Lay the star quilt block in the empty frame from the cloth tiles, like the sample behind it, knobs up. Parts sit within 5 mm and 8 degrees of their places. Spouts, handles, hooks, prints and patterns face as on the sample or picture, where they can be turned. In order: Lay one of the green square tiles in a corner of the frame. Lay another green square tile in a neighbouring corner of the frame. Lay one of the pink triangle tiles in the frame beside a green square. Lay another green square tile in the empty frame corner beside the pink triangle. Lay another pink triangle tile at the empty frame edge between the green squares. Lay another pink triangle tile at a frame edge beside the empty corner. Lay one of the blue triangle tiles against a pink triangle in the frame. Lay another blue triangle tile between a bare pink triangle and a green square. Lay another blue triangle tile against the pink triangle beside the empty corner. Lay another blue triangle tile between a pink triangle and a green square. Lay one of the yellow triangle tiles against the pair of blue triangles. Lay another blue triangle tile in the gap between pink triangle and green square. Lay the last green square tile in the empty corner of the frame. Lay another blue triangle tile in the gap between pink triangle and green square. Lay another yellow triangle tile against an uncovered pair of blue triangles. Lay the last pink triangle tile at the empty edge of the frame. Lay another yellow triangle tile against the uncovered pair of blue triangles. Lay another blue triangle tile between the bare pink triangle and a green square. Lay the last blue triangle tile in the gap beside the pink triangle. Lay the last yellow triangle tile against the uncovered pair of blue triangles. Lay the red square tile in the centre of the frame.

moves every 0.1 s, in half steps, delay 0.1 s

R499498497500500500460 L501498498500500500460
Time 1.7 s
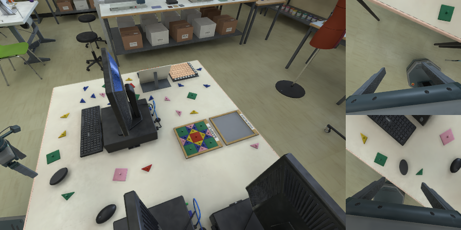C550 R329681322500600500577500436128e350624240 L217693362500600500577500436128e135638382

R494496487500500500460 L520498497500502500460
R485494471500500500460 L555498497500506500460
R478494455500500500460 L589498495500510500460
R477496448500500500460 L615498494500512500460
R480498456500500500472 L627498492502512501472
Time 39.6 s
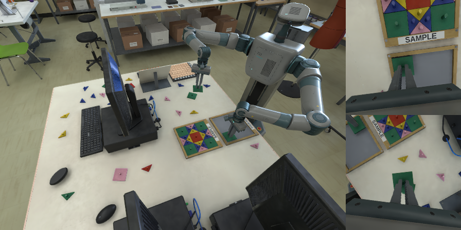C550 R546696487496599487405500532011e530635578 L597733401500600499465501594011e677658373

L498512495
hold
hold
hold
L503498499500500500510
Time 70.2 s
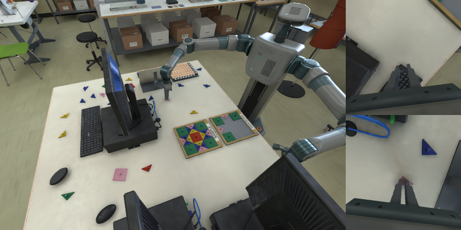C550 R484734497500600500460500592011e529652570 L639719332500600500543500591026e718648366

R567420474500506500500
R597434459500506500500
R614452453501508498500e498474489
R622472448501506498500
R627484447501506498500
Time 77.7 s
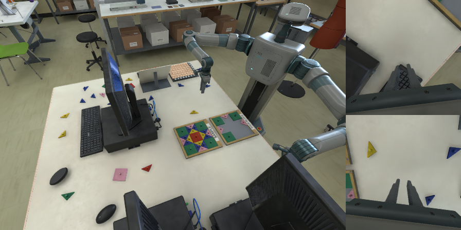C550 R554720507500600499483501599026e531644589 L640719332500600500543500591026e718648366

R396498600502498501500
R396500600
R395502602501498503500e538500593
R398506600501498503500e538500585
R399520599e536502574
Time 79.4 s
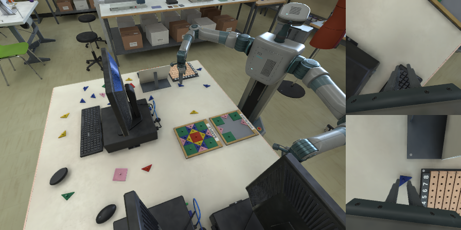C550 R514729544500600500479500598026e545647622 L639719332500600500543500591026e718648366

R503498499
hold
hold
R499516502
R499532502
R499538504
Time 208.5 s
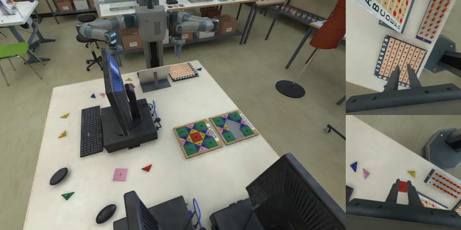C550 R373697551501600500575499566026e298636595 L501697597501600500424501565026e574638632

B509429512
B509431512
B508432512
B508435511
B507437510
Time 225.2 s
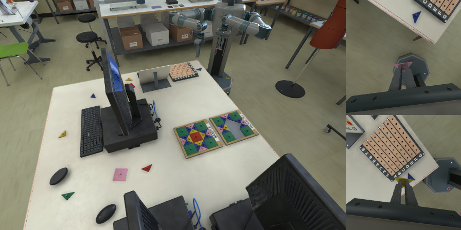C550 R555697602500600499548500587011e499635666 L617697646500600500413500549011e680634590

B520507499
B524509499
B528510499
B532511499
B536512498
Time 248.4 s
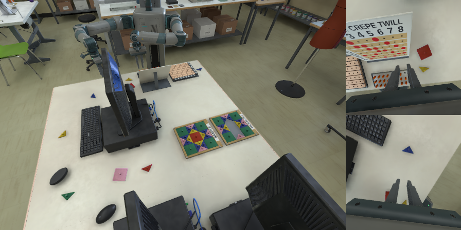C550 R350697522501600500439501580026e303637594 L424697553501600500407501464026e508637565

hold
hold
R473506486500502500500 L469504514500506500500
R442520465500504500500 L435516525500512500500
R422542451500506500500 L407538536500516500500
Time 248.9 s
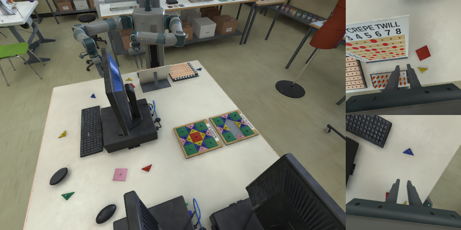C550 R348697521501600499440501580026e303638594 L422697553500600500406500465026e503638564

R418558450500506500500 L400558539500518500500
R428572454499506502500 L404576539499518502500
R435584458499506502500 L412588535499520502500
R440592460499506502500 L419598534499518502500
R443596464499506502500 L426602532499518502500e425558512
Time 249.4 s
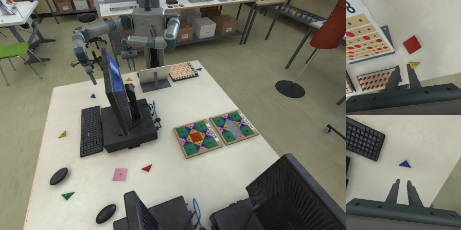C550 R331712510501600500443500582026e305645591 L402711560501600500402501478026e485648565

R449592470499506502500 L434598528499518502500e437558515
R458582476497506503500 L447582523497518501500e448548514
R474554484 L466554515
L486526510499506502500
L497506503
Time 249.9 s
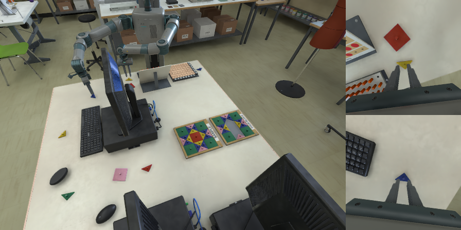C550 R322729504500600500446500584026e308652588 L389729565501600500401501489026e474656567

R501498503500500500500
hold
hold
hold
hold
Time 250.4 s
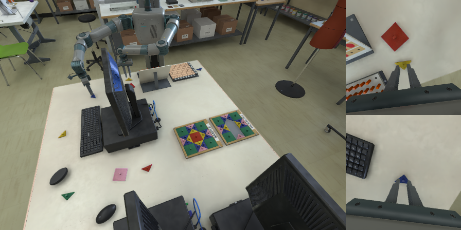C550 R322730504500600500447500585026e308653588 L389730565500600500401500490026e474657567

hold
R504496501
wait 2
R501512503 L501514503
R501528503 L499530502
R501536503 L499538502500502500500
R502530501 L499532502
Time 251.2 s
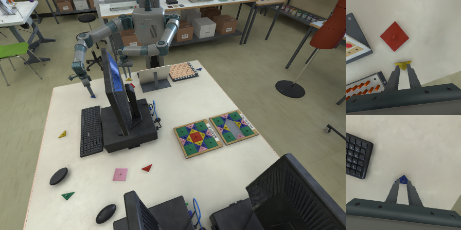C550 R322733504500600500447500585026e309654588 L389734565500600500401500490026e474659567

R501518503 L501518503
hold
R501500503
hold
R502498501500500500481 L502498501500500500481
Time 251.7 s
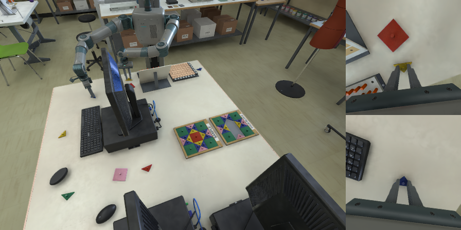C550 R322736504500600500447500585026e309656588 L389736565500600500400500491026e474661568

hold
hold
hold
hold
R501496503500500500496 L501498503500500500496
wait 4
R503472503 L504474501498498499500
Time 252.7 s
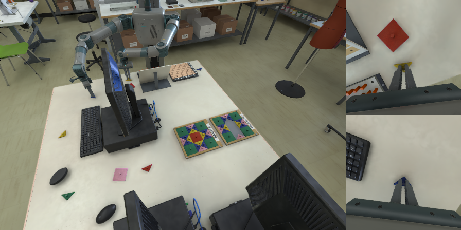C550 R322736504500600500447500585011e310656588 L389736565500600500400500490011e474661568

R505444504 L505446504
R514406509499498502500 L510410508500492500500
R527384519 L520390514500488500500e519436490
R549376529 L538384525500486500500e532432489
R568382541502498501500 L553388535500486500500e545430487
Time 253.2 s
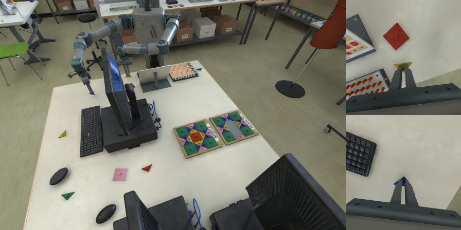C550 R324721505499600499446500584011e306647590 L391722566500600500401500486011e477651566

R588398550503496499500e493452508 L570400546500486500500e560444488
R600416559 L582414554503484499500
R608430564 L593428561503484499500
R617446570501498498500 L601444568503484499500
R623460572 L606458570501484498500
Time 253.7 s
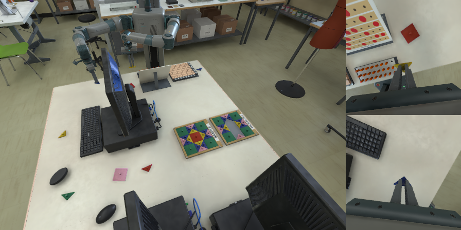C550 R343702516499600500444500583011e304639592 L406703576499600499403499475011e492641564

R624470573501496498500 L610468571501484498500
R626478573 L611478574503484499500
R624486573503496499500 L609484573503486499500
R614492566 L602492569503486499500
R597496556 L587494558501486498500
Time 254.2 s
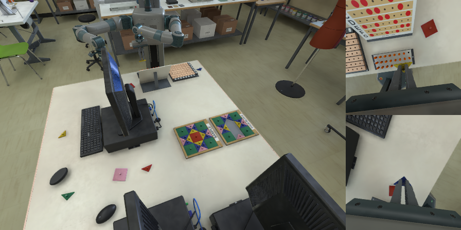C550 R369697531500600500442500582011e308637589 L428697591499600499407499464011e510637565

R563498537 L558498539
R532498518500498500500 L530500522503494499500
R510498508
hold
hold
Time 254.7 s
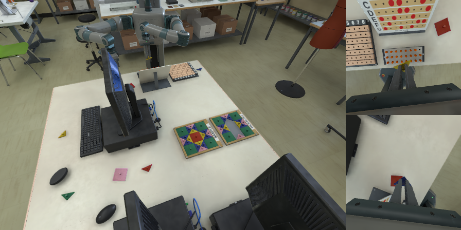C550 R379697537500600500442500581011e311637587 L438697597500600500409500459011e515637565

hold
B499501500
B496505499
B491511498
B486518496
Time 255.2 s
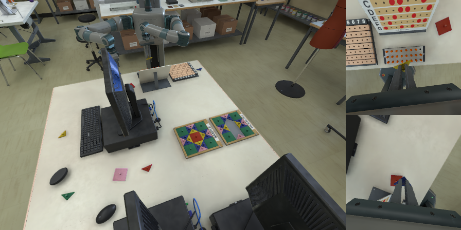C550 R380697538500600500442500581011e312637589 L439697599500600501409501459011e517637567

B481525495
B477531494
R504498501 B473536493
B469540492
B466544491
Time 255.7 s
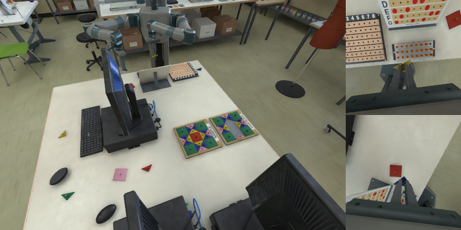C550 R394697553500600500444500583011e327637605 L454697612500600500408500461011e532637578

B463548491
B460551490
B458554490
B457556489
B457557489
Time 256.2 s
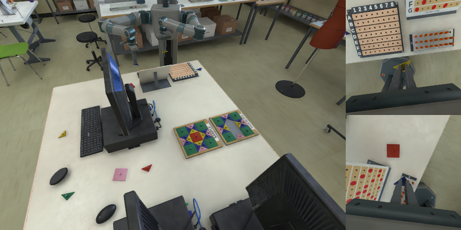C550 R417697576500600500447500585011e352637630 L479697633500600500406500465011e555637596

B456557489
B456557489
B457557489
B458555489
L502498501 B460552490
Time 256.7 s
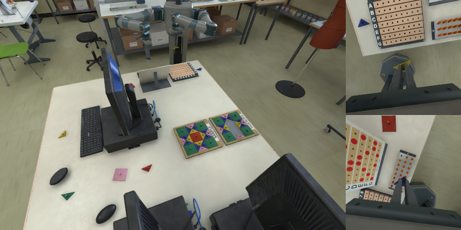C550 R442697601499600500450500587011e380637657 L508697655500600500405500469011e581637615

B462549490
B465545491
B469541492
B472536493
B476531494
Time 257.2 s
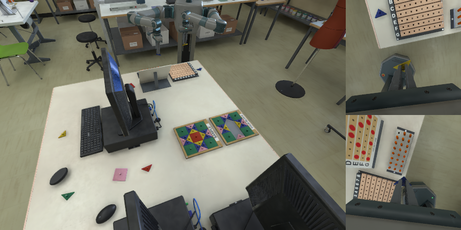C550 R463697619499600500453500588011e402637677 L530697671500600500404500472011e602637628

B480525495
B485520496
B490514497
B495507499
B499503500
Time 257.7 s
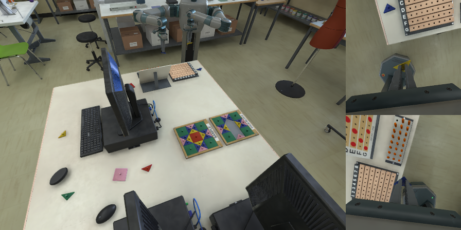C550 R472697626499600500454500589011e412637685 L539697677500600500404500473011e611637633

B503506499
B507513498
B510521497
B513528497
B517535496
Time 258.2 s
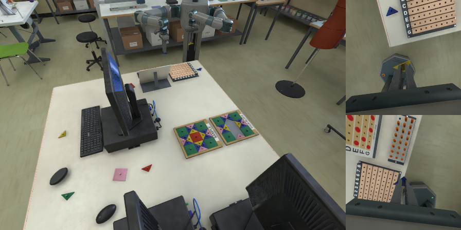C550 R478697621500600500455500589011e419637681 L546697672500600500403500474011e618637628

B520541495
B522546494
B525550494
B527555493
B529559493
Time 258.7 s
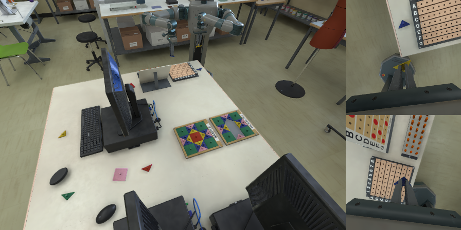C550 R498697607500600500457500590011e440637668 L567697656500600500403500476011e638637611

B530561493
B531563492
B532564492
B532565492
B532565492
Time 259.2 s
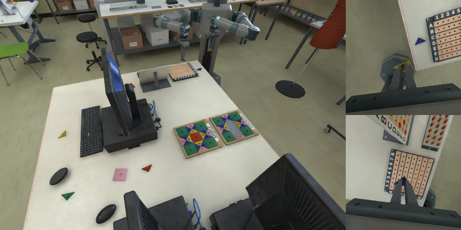C550 R525697587500600500460500591011e468637650 L595697634500600500402500479011e664637587

B531564492
B530561493
B529558493
B527555493
B525551494
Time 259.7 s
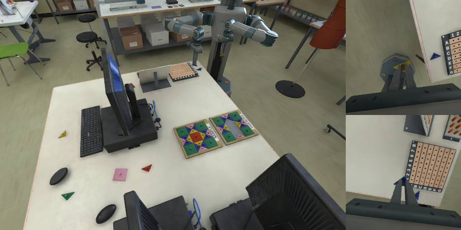C550 R549697567499600500462500593011e495637632 L621697612500600500402500482011e689637563

B522546495
B520540495
L499498502498500499500 B517534496
B513528497
B510521497
